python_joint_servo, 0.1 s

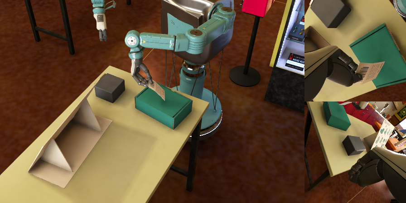R joints 83 69 -64 115 92 -63 -6, 490 -253 156, 0 0 -100, 64 77 0, 0, tips 15 42 123, 22 51 125, 4 49 125. L joints 109 16 -92 65 76 -104 -22, 589 212 193, -14 82 -56, -39 47 79, 0, tips 15 -39 124, 20 -51 125, 4 -50 125. Torso joints 232. Base. Camera 1492 1171 1385, -49 -51 -71, -72 70 -1
right.servo_j([1.452, 1.210, -1.125, 2.008, 1.605, -1.107, -0.111])
right.gripper.move(0.000)
right.move_thumb(0.015, 0.042, 0.123)
right.move_index(0.022, 0.051, 0.125)
right.move_middle(0.004, 0.049, 0.125)
left.servo_j([1.902, 0.283, -1.607, 1.134, 1.331, -1.821, -0.385])
left.gripper.move(0.000)
left.move_thumb(0.015, -0.039, 0.124)
left.move_index(0.020, -0.051, 0.125)
left.move_middle(0.004, -0.050, 0.125)
torso.move(0.232)
base.move(0.000, 0.000, 0.000)

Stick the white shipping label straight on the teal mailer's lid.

right.servo_j([1.451, 1.213, -1.125, 2.009, 1.606, -1.104, -0.112])
right.move_thumb(0.015, 0.044, 0.123)
right.move_index(0.021, 0.049, 0.124)
right.move_middle(0.004, 0.049, 0.124)
left.servo_j([1.902, 0.280, -1.607, 1.131, 1.331, -1.822, -0.385])
left.move_thumb(0.015, -0.045, 0.122)
left.move_index(0.020, -0.048, 0.124)
left.move_middle(0.004, -0.048, 0.123)
base.move(-0.007, 0.002, 0.087)
